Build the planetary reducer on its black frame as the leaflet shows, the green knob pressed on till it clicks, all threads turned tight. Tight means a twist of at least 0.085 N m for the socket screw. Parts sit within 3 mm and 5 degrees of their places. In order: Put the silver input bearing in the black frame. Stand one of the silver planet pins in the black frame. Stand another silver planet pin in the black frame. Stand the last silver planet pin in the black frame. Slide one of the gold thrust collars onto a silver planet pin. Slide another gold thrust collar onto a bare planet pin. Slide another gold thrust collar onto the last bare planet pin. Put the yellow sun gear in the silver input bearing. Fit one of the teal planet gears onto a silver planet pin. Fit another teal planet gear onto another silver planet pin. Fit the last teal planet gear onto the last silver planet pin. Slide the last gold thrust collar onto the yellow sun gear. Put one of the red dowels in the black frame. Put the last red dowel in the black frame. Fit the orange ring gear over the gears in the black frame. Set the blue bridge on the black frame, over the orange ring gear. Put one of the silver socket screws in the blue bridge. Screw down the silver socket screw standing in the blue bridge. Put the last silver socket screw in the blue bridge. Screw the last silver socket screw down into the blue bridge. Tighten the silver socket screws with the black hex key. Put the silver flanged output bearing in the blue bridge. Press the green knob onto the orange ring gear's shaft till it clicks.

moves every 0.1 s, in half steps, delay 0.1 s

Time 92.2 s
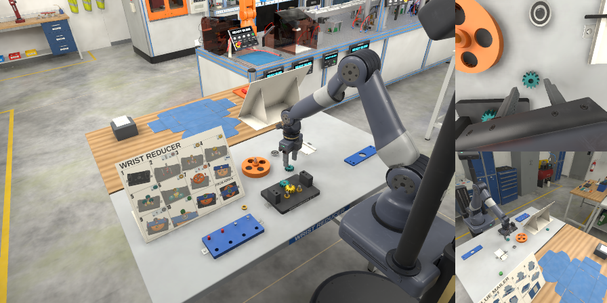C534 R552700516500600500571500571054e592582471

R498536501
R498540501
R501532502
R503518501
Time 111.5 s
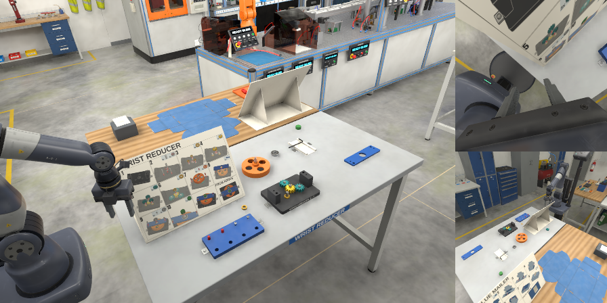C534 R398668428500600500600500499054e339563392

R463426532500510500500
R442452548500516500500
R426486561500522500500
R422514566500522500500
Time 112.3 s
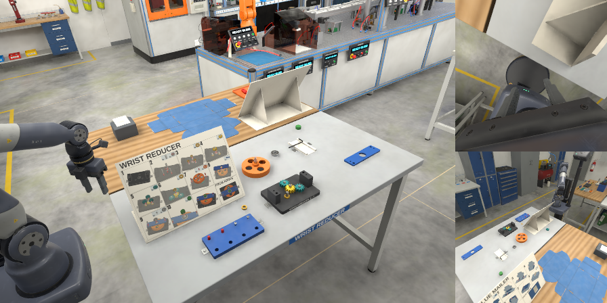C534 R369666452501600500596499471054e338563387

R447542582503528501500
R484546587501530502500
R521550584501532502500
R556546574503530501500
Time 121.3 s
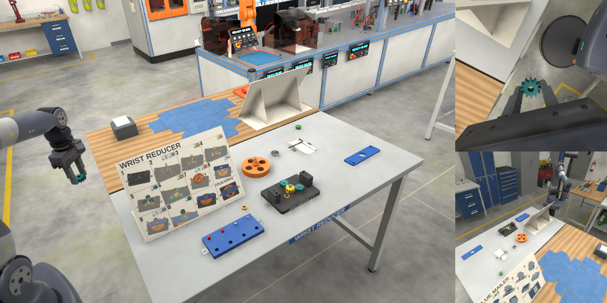C534 R355655450500600499484499401039e351565369

B478439575
B476436579
B476434582
B475433583
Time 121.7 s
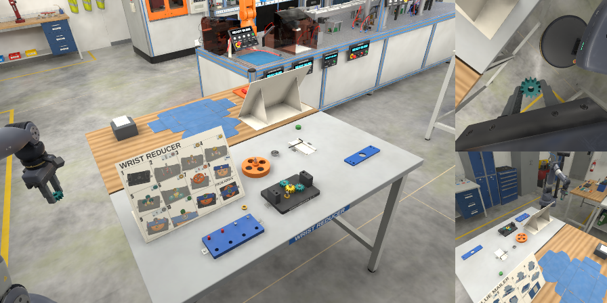C534 R344655422501600500511499401039e361565346

B476434582
B476432584
B476433583
B475433584
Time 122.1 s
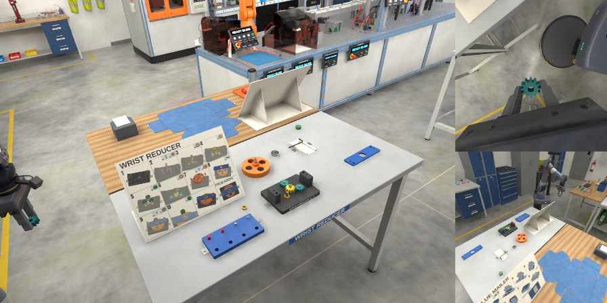C534 R341655398501600500533499406039e377565325

B476436580
B477437578
B477437578
B477440574
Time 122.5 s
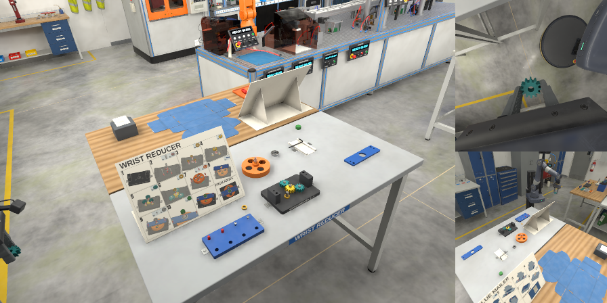C534 R345655371501600500555499417039e397565310

B478444570
B480447566
B481450563
B482455557
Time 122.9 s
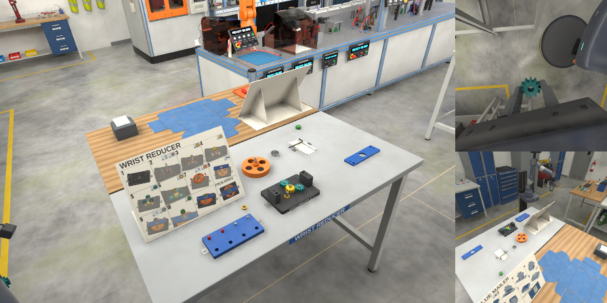C534 R354654347501600500573500432039e416565300

B484459552
B485462547
B487467541
B489473534
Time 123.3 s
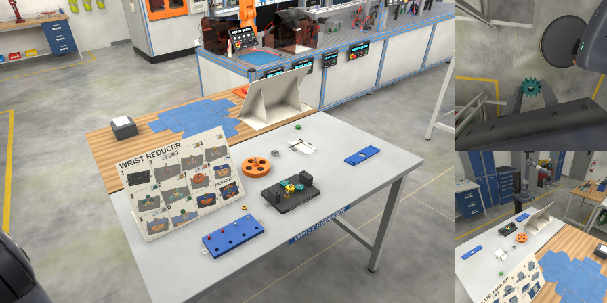C534 R362654335501600500582500442039e431565297

B490478528
B492482522
B495488516
B497493509
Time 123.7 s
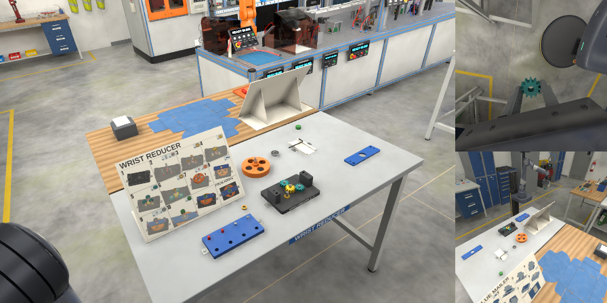C534 R367654328500600500586500449039e438565296

hold
B501496500
B502491499
B503485499
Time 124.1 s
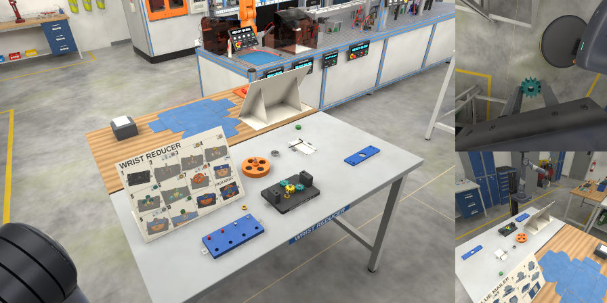C534 R368655328501600500586499450039e440565297

B503480500
B504474500
B505470500
B506466500
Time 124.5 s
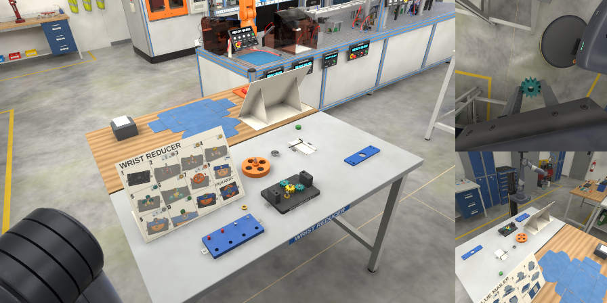C534 R376655335501600500586500450039e449565304

B507460499
B507456499
B508452500
B508448500
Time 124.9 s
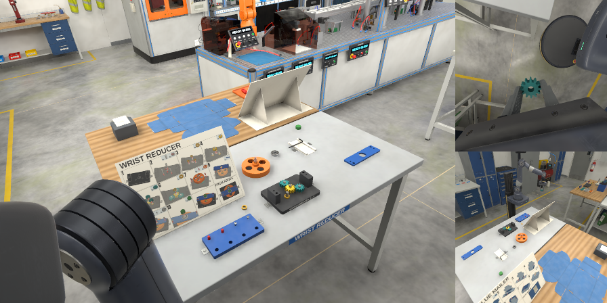C534 R390655346501600500586499449039e464565316

B509445499
B510441499
B510439500
B510436500
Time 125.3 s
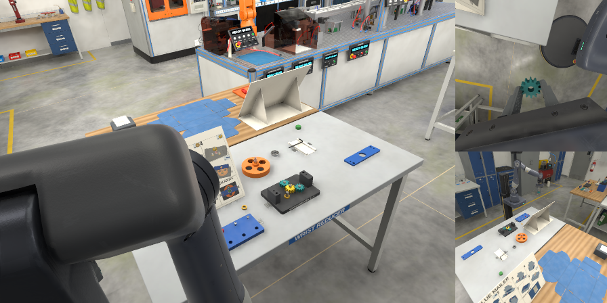C534 R410655362501600500586500449039e484565332

B511433499
B512430499
B512431499
B511429500
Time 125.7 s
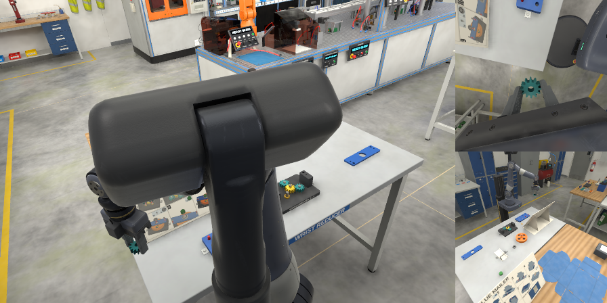C534 R433655382500600500586500449039e508565351

B512427500
B512428499
B512428499
B511428499
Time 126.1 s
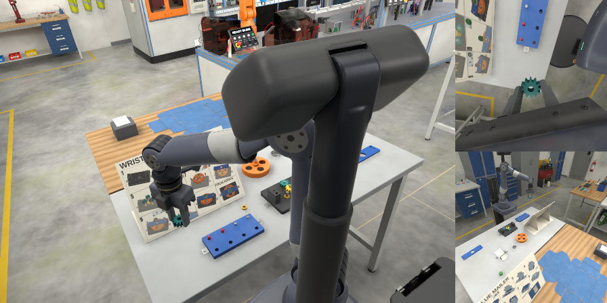C534 R459655402501600500586500449039e533565372

B511429499
B512429500
B512431500
B511433499
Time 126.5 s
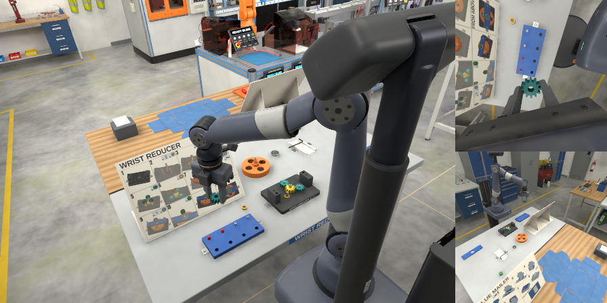C534 R484655422501600500586500449039e558565392

B510436499
B510438500
B510440500
B509444499
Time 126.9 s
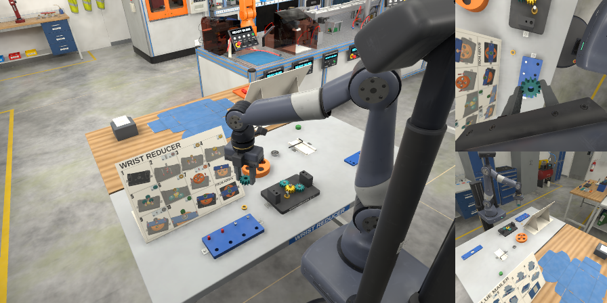C534 R506655440501600500586500449039e580565409

B509449499
B508451500
B507455500
B507460499
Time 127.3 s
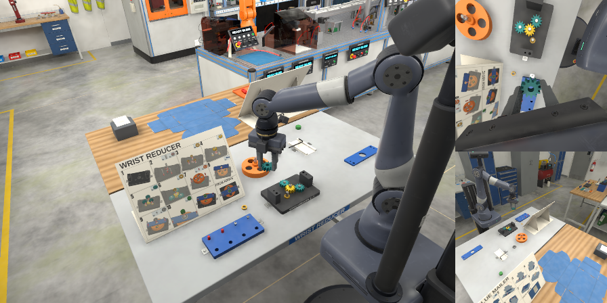C534 R524655454501600500586499449039e597565423

B506464499
B505469500
B504474500
B504479500
